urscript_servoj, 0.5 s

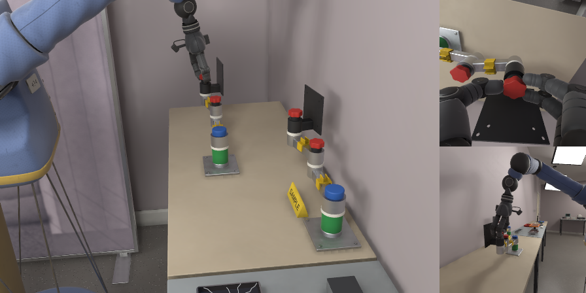R joints 124 -3 -111 101 -67 18 101, 684 216 208, 21 -3 -98, -2 100 -4, 29, tips 0 -25 156, 15 25 159, -15 27 160. Torso joints 652. Base. Camera 447 -1354 712, 16 88 -44, 98 -19 -3
servoj([2.1616, -0.0459, -1.9307, 1.7553, -1.1663, 0.3106, 1.7586])
rq_move(207)
set_thumb([0.000, -0.025, 0.156])
set_index([0.015, 0.025, 0.159])
set_middle([-0.015, 0.027, 0.160])
set_torso([0.652])
set_base([0.000, 0.000, 0.0000])

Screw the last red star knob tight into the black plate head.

servoj([2.1538, -0.0419, -1.9166, 1.7551, -1.1842, 0.3084, 1.8959])
rq_move(193)
set_thumb([0.000, -0.030, 0.158])
set_index([0.015, 0.028, 0.160])
set_middle([-0.015, 0.030, 0.160])
set_torso([0.651])
set_base([0.000, 0.000, -0.0001])
